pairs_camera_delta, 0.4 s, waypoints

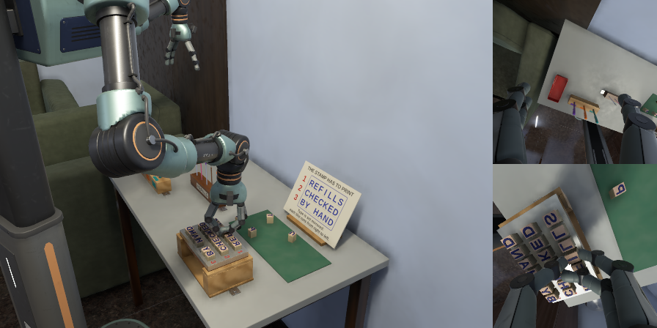R -50 172 1074, -5 90 42, 99 -1 14, 2, tips 0 -18 145, 12 12 145, -12 -12 128. L -240 -378 1577, 0 90 44, 78 27 -56, 126, tips 0 75 145, 12 -74 147, -12 -74 147. Base. Camera 733, -1 -90 -44

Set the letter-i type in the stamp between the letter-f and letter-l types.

R: position x=+0 y=+0 z=+0 grip=+2 thumb thumb_x=+0 thumb_y=-1 thumb_z=+2 index index_x=+0 index_y=+3 index_z=-1 middle middle_x=+0 middle_y=+0 middle_z=+0 | L: position x=+0 y=+0 z=+0 rotation rx=+0.1 ry=+0.0 rz=+0.0 | base forward=+0 left=+0 turn_left=+0.0
